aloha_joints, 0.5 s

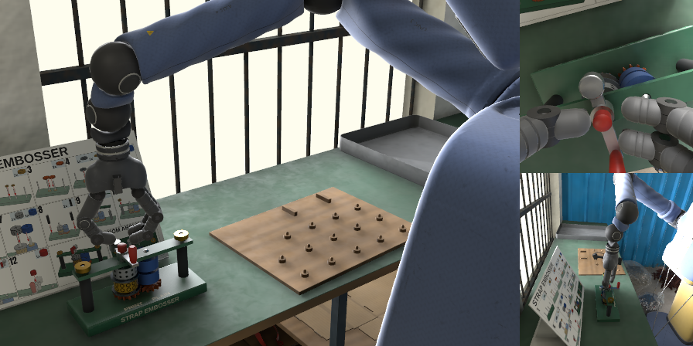R joints 117 -4 -110 88 -70 28 -63, 710 240 966, -1 0 -100, -42 -91 1, 24, tips 0 -25 161, 15 21 160, -15 21 160. Torso joints 589. Camera -291 751 1581, 70 -60 -40, -65 -76 0
[2.034, -0.067, -1.916, 1.531, -1.214, 0.482, -1.104, 0.15, 0.000, -0.025, 0.161, 0.015, 0.021, 0.160, -0.015, 0.021, 0.160, 0.589]

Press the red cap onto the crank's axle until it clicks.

[2.018, -0.072, -1.925, 1.528, -1.205, 0.464, -1.101, 0.15, 0.000, -0.023, 0.159, 0.015, 0.021, 0.160, -0.015, 0.021, 0.160, 0.590]
